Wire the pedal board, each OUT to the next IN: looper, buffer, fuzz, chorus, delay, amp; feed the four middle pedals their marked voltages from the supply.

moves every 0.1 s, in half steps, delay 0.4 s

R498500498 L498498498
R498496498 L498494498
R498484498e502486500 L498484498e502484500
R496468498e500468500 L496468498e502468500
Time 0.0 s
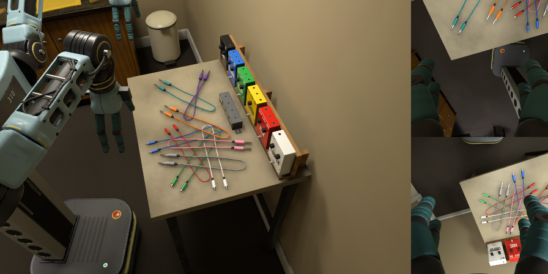C551 R440640373500600500502500600112t519434631i519566631m481566631r481434631e409600304 L431634476500600500498500400112t519566631i519434631m481434631r481566631e359594497

R496450498e500452500 L496450498e502452500
R496436498e500444502 L496434498e502440496
R496432498e500440504 L496430498e502438496
R498432498e500440504 L498432498e502438496
R498438498e500442502 L498438498e502440498
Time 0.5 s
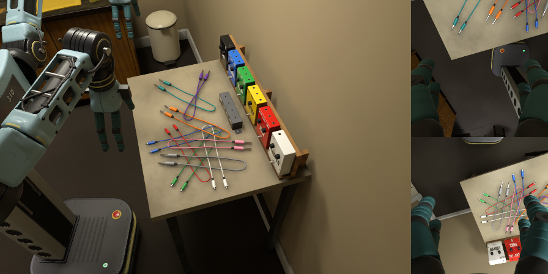C551 R440637373500600500502500600112t519434631i519566631m481566631r481434631e409596304 L431631476499600500498500400112t519566631i519434631m481434631r481566631e359591497

R498442498e502444500 L498442498e502442498
R498444498e502444500 L498444498e502442500
R498442498e502444500 L496442498e502442500
R498442498e500442500 L496440498e502440500
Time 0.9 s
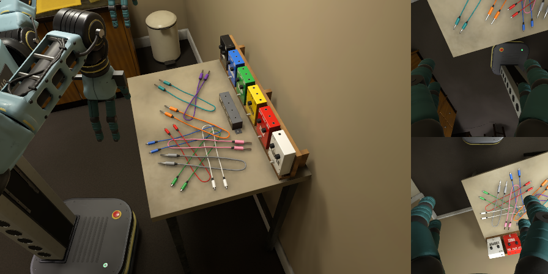C551 R440627373500600500502500600112t519434631i519566631m481566631r481434631e409586304 L431621476500600500498500400112t519566631i519434631m481434631r481566631e359581496

R498444498e500442500 L496442498e502442500
R496454498e502446498 L496452498e502446502
R496470498e502462498 L498470498e502462502
L498484498
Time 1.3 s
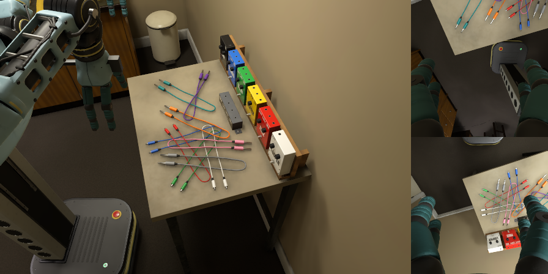C551 R440618373500600500502500600112t519434631i519566631m481566631r481434631e409577304 L431612476499600500498500400112t519566631i519434631m481434631r481566631e359572496

hold
R498496498
hold
hold
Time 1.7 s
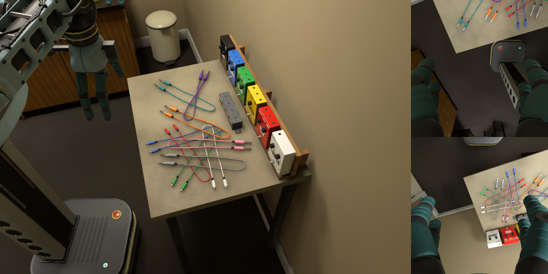C551 R440611373500600500502500600112t519434631i519566631m481566631r481434631e409570304 L431605476499600500498500400112t519566631i519434631m481434631r481566631e359565497

hold
hold
B504497497
B512488491
B521478482
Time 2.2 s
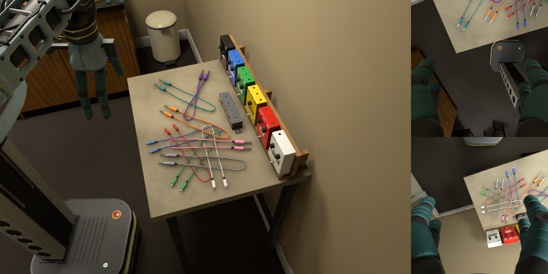C551 R440611373500600500502500600112t519434631i519566631m481566631r481434631e409570304 L431605476499600500498500400112t519566631i519434631m481434631r481566631e359565497

B530469475
B537462470
B541458467
B541457465
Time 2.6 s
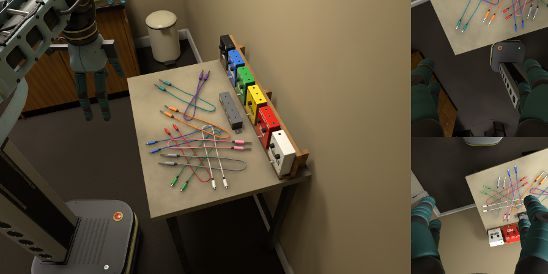C551 R443610367500600499505501600112t519434631i519566631m481566631r481434631e412570297 L437605470500600499495499400112t519566631i519434631m481434631r481566631e367565491

B539459467
B535464471
B528472477
B519481484
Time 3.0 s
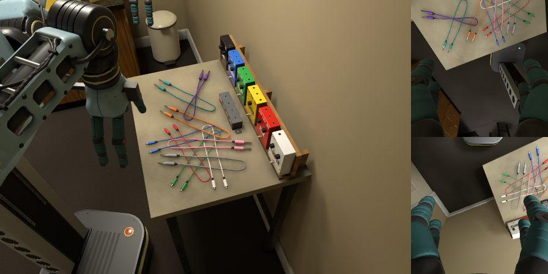C551 R460611335500600500515500599112t519434631i519566631m481566631r481434631e419570272 L463605439499600500485500401112t519566631i519434631m481434631r481566631e394565469

B508491493
hold
hold
hold
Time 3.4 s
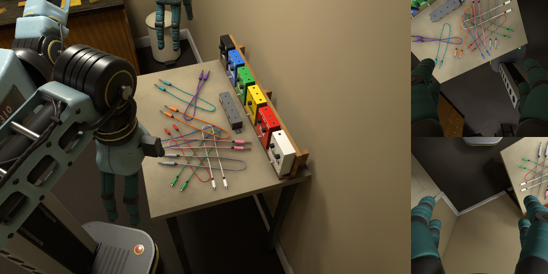C551 R468611313500600500522500598112t519434631i519566631m481566631r481434631e423570253 L479604416499600501478500402112t519566631i519434631m481434631r481566631e411565452

hold
hold
hold
hold
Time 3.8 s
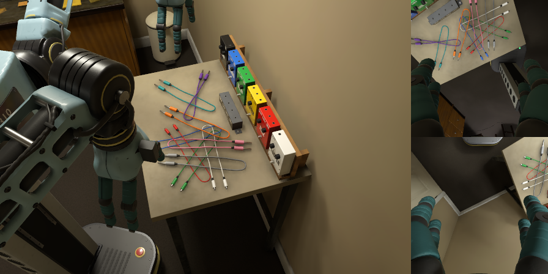C551 R466610315500600499522500598112t519434631i519566631m481566631r481434631e423570252 L478605418500600500478500402112t519566631i519434631m481434631r481566631e412565451

hold
hold
hold
hold
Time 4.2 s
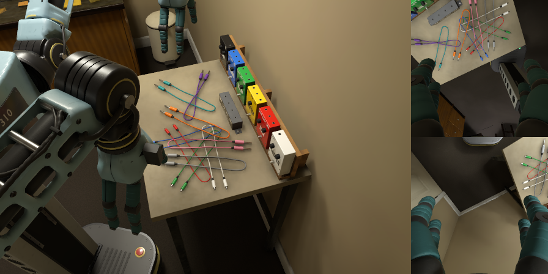C551 R468611313500600500522500597112t519434631i519566631m481566631r481434631e423570252 L479605416499600500478500402112t519566631i519434631m481434631r481566631e412565451

hold
hold
hold
L500504498498502500500
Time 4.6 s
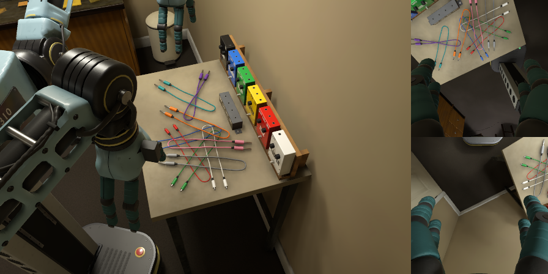C551 R467611314500600500522500598112t519434631i519566631m481566631r481434631e423570252 L479605417499600500478500402112t519566631i519434631m481434631r481566631e412565451

L507516495496506498500
L515530488492510495500e518530516
L526546483489514491500e527548525
L535562476483518488500e535568532
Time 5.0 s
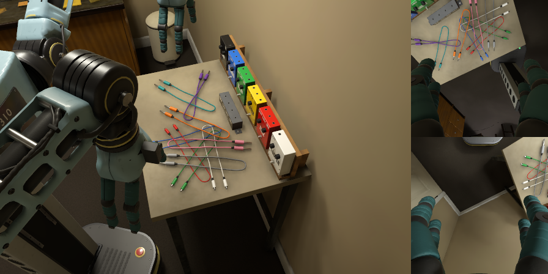C551 R467611314500600500522500598112t519434631i519566631m481566631r481434631e423570252 L479605417499600500478500403112t519566631i519434631m481434631r481566631e412565451

L540576470480522484500e536586536
L544586463472524479500e536608538
L547592455467524474500e532628538
L550594451461522467500e522648535
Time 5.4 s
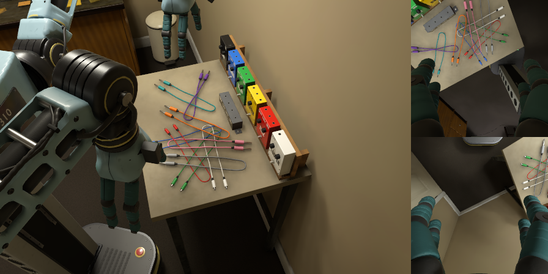C551 R467611313500600500522500598112t519434631i519566631m481566631r481434631e423570252 L483611414503600494471495404112t519566631i519434631m481434631r481566631e416571455

L548594449458518461500
L548590453455512457500e488678519
L545582459455504453500e473686503
L541574476455492449500e445688490
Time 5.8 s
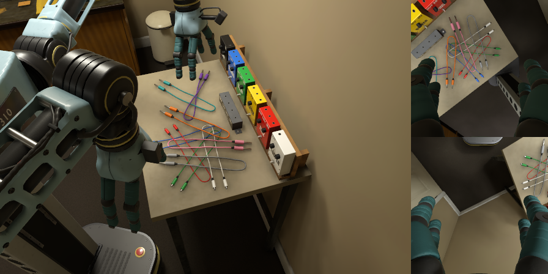C551 R467611314500600500522500598112t519434631i519566631m481566631r481434631e423570252 L491626408513597477458485411112t519566631i519434631m481434631r481566631e421589461

L534564498458480445500e423686473
L527558525462470445500
L518552554470458446500
L505550583478450449500
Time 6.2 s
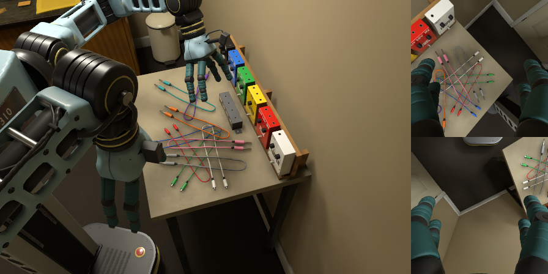C551 R467611314500600500522500598112t519434631i519566631m481566631r481434631e423570252 L499639401533583455449475418112t519566631i519434631m481434631r481566631e418618462

L488550607489442453500e359618410
L468550625498438460500e356594399
L451550635508436467500e359572392
L432548639515436474500
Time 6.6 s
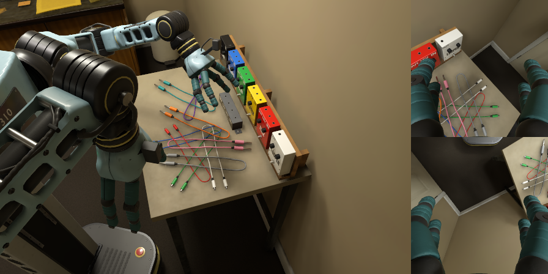C551 R467611314500600500522500598112t519434631i519566631m481566631r481434631e423570252 L504648407563559450457473414112t519566631i519434631m481434631r481566631e401644455

L421544634520438480500
L412538625524444487500
L411532611525450493500
L417524591523458496500
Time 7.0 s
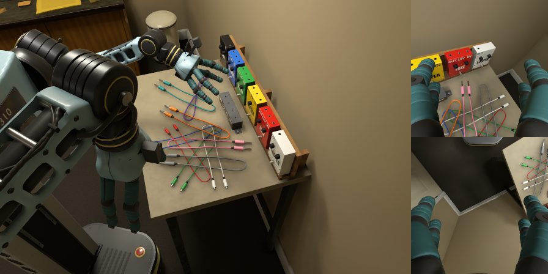C551 R467611313500600500522500598112t519434631i519566631m481566631r481434631e423570252 L499655428586544475483480404112t519566631i519434631m481434631r481566631e379657439

L427518572520466498500
L444512552516476500500
L462506532
L480502516506492501500
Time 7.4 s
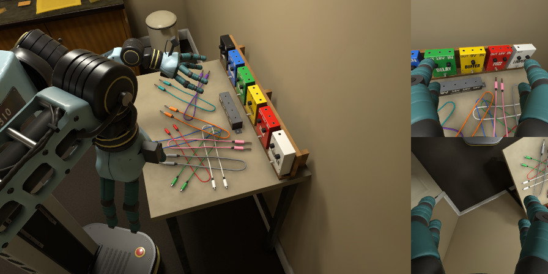C551 R467611314500600500522500598112t519434631i519566631m481566631r481434631e423570252 L486661447592540506510493401112t519566631i519434631m481434631r481566631e364658424

hold
hold
hold
hold
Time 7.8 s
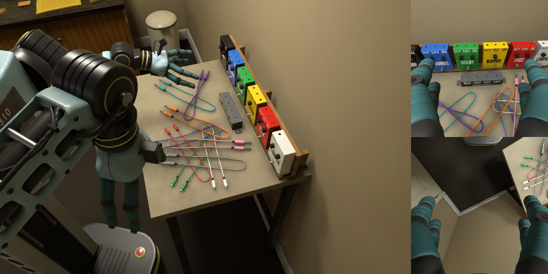C551 R467611313500600500522500598112t519434631i519566631m481566631r481434631e423570252 L478662454590539518520499402112t519566631i519434631m481434631r481566631e358657418

hold
hold
L496498498
L494496497
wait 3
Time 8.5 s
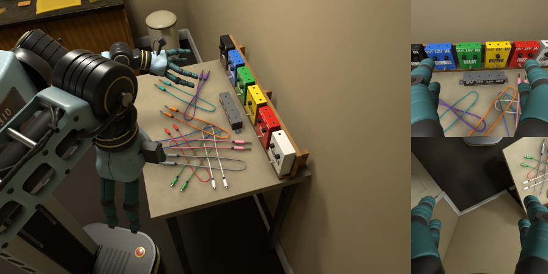C551 R467611313500600500522500598112t519434631i519566631m481566631r481434631e423570252 L478662454590539519521500402112t519566631i519434631m481434631r481566631e358657418

hold
L493508491496504516500t500492500i500508500m500508500r500492500
L488518485494508532500t500488500i500512500m500512500r500488500
L482526478493512544500t500489500i500512500m500512500r500488500
L483532476493514547500t500489500i500511500m500511500r500489500
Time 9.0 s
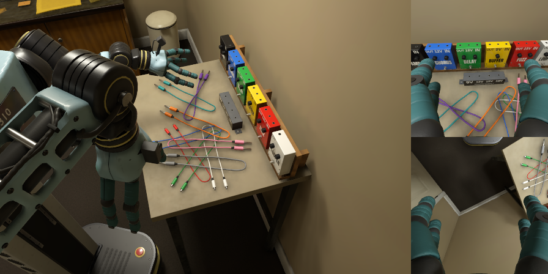C551 R467611313500600500522500598112t519434631i519566631m481566631r481434631e423570252 L478662454590539519521500402112t519566631i519434631m481434631r481566631e358657418

L483534476492518549500t500489500i500511500m500511500r500489500
L482536478494520550500t500489500i500511500m500511500r500489500
L483536476497524548500t500489500i500511500m500511500r500489500
L483536476499528546500t500489500i500511500m500511500r500489500
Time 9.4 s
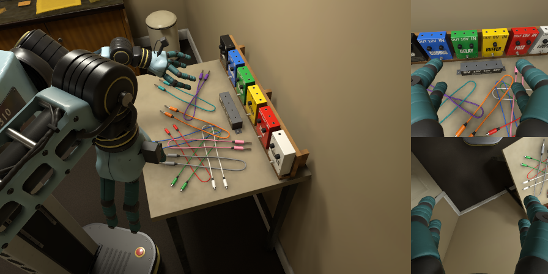C551 R467611313500600500522500598112t519434631i519566631m481566631r481434631e423570252 L476666451582556513516500401090t519553631i519447631m481447631r481553631e359655424

L483538476501532544500t500489500i500511500m500511500r500489500
L483538474501534542500t500488500i500511500m500511500r500489500
L483540474503536541500t500488500i500512500m500512500r500488500
L483540474506538537500t500487500i500512500m500512500r500488500
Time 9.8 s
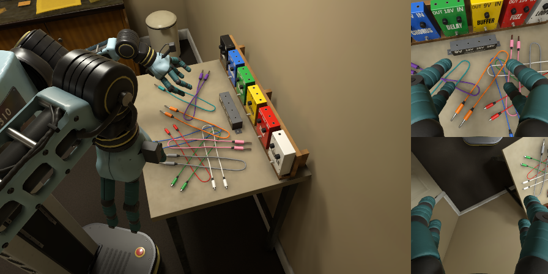C551 R467611314500600500522500598112t519434631i519566631m481566631r481434631e423570252 L473673447565576502503500400063t519539631i519459631m481459631r481541631e364651436

L481540474506540535500t500494500i500513500m500513500r500487500
L481542474508540533500t500494499i500506499m500506499r500494499
L479544473509542531500i500506499m500506499r500494499e541486531
L479544473511544527500t500493498i500509497m500509497r500491497e540494523
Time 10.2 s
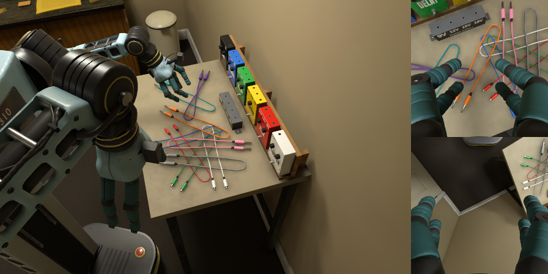C551 R467611314500600500522500598112t519434631i519566631m481566631r481434631e423570252 L471680443546588493484501401036t519524632i519472632m481472632r481528632e370646445

L479546471511546525500t500499500i500503500m500503500r500497500
L477548471513546524500t500494498i500510497m500510497r500490497
L475550471514548522500t500502501i500498501m500498501r500502501
L475552471514548518500
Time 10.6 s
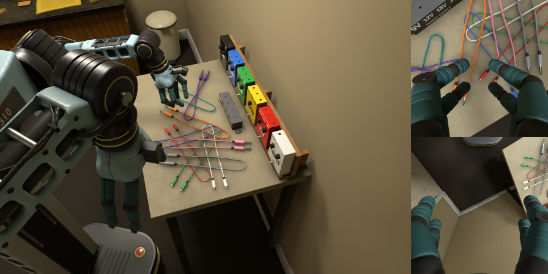C551 R467611314500600500522500598112t519434631i519566631m481566631r481434631e423570252 L467687439528595489462500408020t519518630i519481631m481481631r481519631e376643450

L473554471512550515500
L473556471513550513500
L473558473513548511500
L475554475511546509500
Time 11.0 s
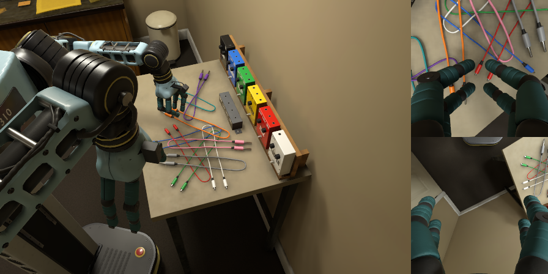C551 R467611314500600500522500598112t519434631i519566631m481566631r481434631e423570252 L464695434514599491439501421016t519517631i519484630m481484630r481516630e381641454

L480538482507532507500
hold
L492506495502508502500
hold
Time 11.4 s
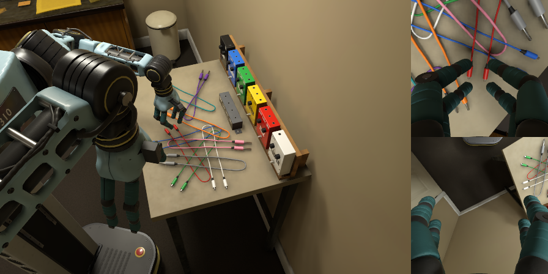C551 R467611314500600500522500598112t519434631i519566631m481566631r481434631e423570252 L460705430505600495420501439020t519518631i519482631m481482631r481518631e385638456

hold
hold
L494520501500496500500
L490540503500492500500
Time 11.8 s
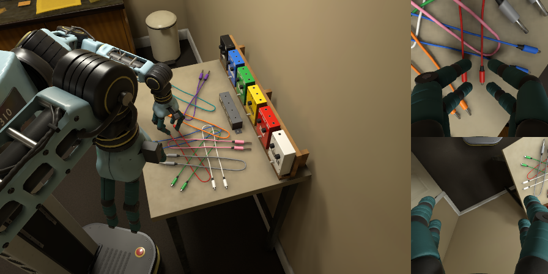C551 R467611314500600500522500598112t519434631i519566631m481566631r481434631e423570252 L458707429502600497416500446020t519518631i519482631m481482631r481518631e386638457

L487554505500492498500
L490556503500494498500e501510494
L494548501
L496534500
L498520498
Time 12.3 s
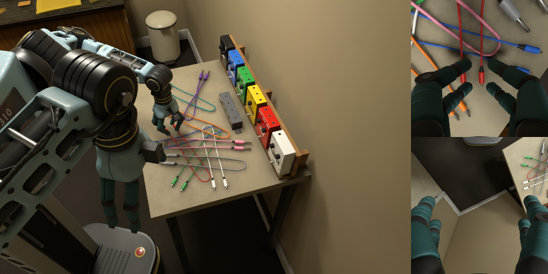C551 R467611314500600500522500598112t519434631i519566631m481566631r481434631e423570252 L457711429502600497417500444020t519518631i519482631m481482631r481518631e386639456

hold
Lt500496500i500504500m500504500r500496500
hold
L500506500t500499501i500504500m500504500r500496500
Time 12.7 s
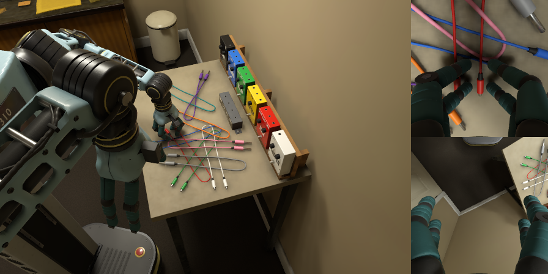C551 R467611314500600500522500598112t519434631i519566631m481566631r481434631e423570252 L457718430503600497418500443020t519518631i519482631m481482631r481518631e387640456

Lt500502500i500504500m500504500r500496500
Li500504500m500504500r500496500
Li500504500m500504500r500496500
Lt500502501i500504500m500504500r500496500
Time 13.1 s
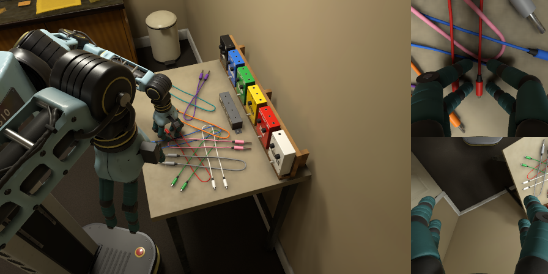C551 R467611313500600500522500598112t519434631i519566631m481566631r481434631e423570252 L456718430503600496418500443015t518516631i519485631m481485631r481515631e387640456

L498506500t500502501i500504500m500505500r500496500
Li500504500m500499500r500501500
Li500504500m500499500
Li500504500
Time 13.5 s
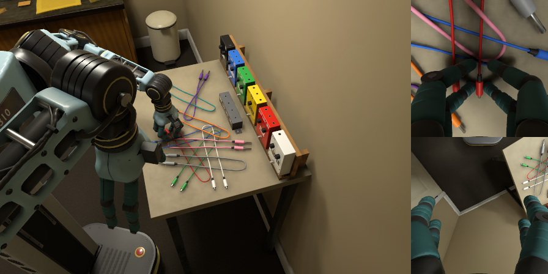C551 R467611313500600500522500598112t519434631i519566631m481566631r481434631e423570252 L457718430503600496418500443012t518518630i519489631m481488631r481513631e387640456

Li500505500
Li500505500
Li500506500
Lt500499500i500505498m500504499r500496499
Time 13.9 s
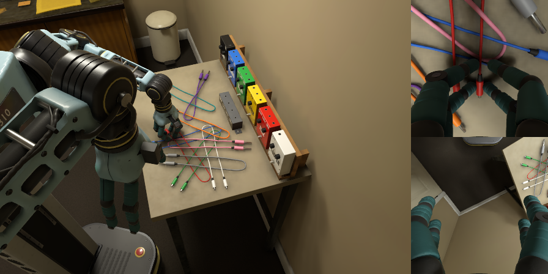C551 R467611313500600500522500598112t519434631i519566631m481566631r481434631e423570252 L457718430503600497418500443009t518518630i519493631m481488631r481513631e387640456

Lt500495499i500509495m500510497r500491497
Lt500492497i500513492m500514494r500487494
Lt500495499i500507496m500508497r500492497
Li500503499
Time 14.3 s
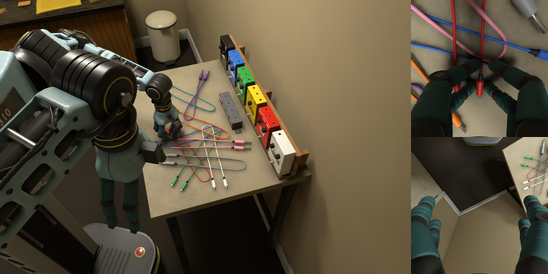C551 R467611313500600500522500598112t519434631i519566631m481566631r481434631e423570252 L457718430503600496418501443008t518519631i519495632m481488631r481514631e387640456

Li500501500
hold
Li500502499
hold
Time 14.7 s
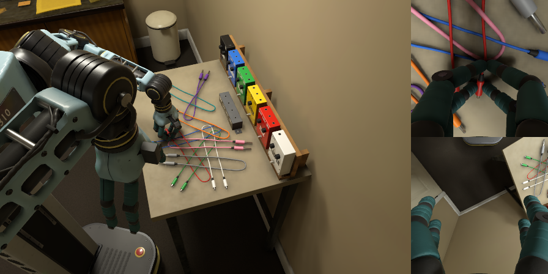C551 R467611313500600500522500598112t519434631i519566631m481566631r481434631e423570252 L457718430503600497418500443000t518515629i519502628m481490630r481511630e387640456

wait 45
L498504500
L498502500t500499500i500499500m500505498r500494498
L498500500t500501501i500490502m500499500r500500499
L498494500t500502502i500483503m500493501r500505501
L498478500t500503502i500482503m500492501r500506501
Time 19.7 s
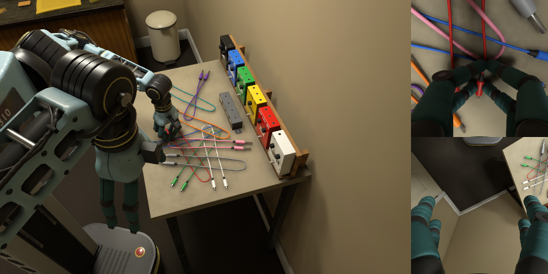C551 R467611313500600500522500598112t519434631i519566631m481566631r481434631e423570252 L457718430503600497418500443000t518515630i519502628m481490631r481511630e387640456

L498460500m500493500r500506501
L496444500m500496500
L496440498m500499500r500502500
L496454498
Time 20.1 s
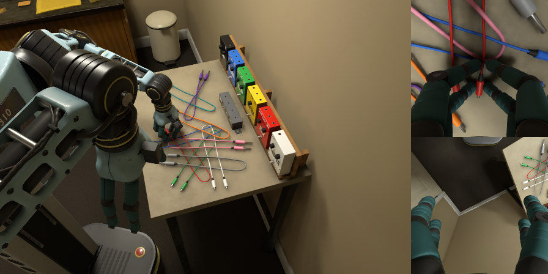C551 R467611314500600500522500598112t519434631i519566631m481566631r481434631e423570252 L457717430503600497418500443012t518517631i519488631m481485631r481515631e386640456

hold
hold
hold
hold
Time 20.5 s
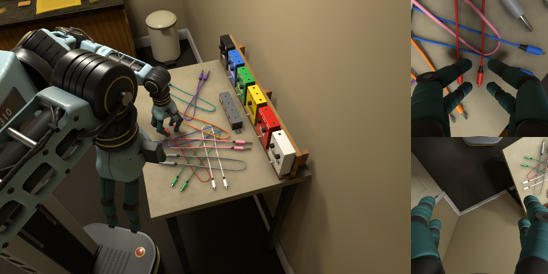C551 R467610313500600500522500598112t519434631i519566631m481566631r481434631e423570252 L457709430503600497418501443020t518518632i519482632m481482631r481518631e384638457

hold
L496516498500508500500
L496536496500514500500
L496550496500514500500
L496552498500512500500
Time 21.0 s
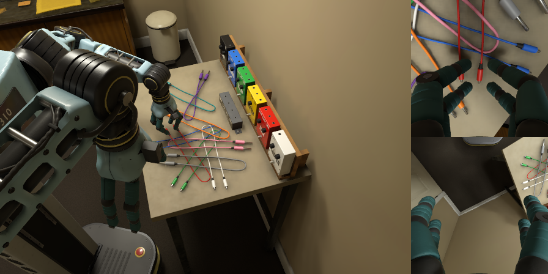C551 R467611314500600500522500598112t519434631i519566631m481566631r481434631e423570252 L457708430503600497418500443020t518518632i519482632m481482631r481518631e384637457

L496544498
L496532498
L498518498
hold
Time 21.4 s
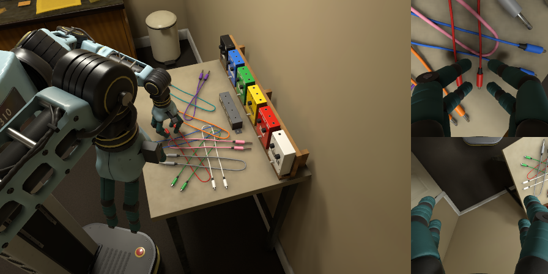C551 R467611314500600500522500598112t519434631i519566631m481566631r481434631e423570252 L456714430502600497414500448020t518518632i519482632m481482631r481518631e386638457

hold
Lt500494500i500506500m500505500r500495500
hold
Lt500494500m500506500
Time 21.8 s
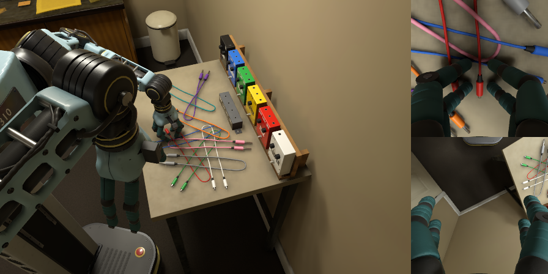C551 R467610313500600500522500598112t519434631i519566631m481566631r481434631e423570252 L456718429502600497413500450020t518518632i519482631m481482631r481518631e387639456

Lt500493499i500502499m500506500r500495500
Lt500493499m500506500r500495500
Lt500494499m500506499r500495500
Lt500495500m500504500r500495500
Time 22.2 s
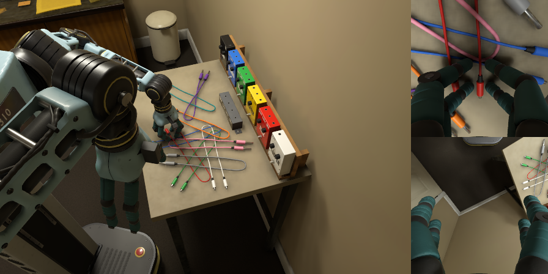C551 R467611313500600500522500598112t519434631i519566631m481566631r481434631e423570252 L457718429503600497414501450013t518513632i519484632m481486631r481515631e387639456

L496506500t500495500m500501499r500500499
Lt500495500
Lt500498499i500501500m500504499r500497499
Lt500496498i500507498m500509497r500491498
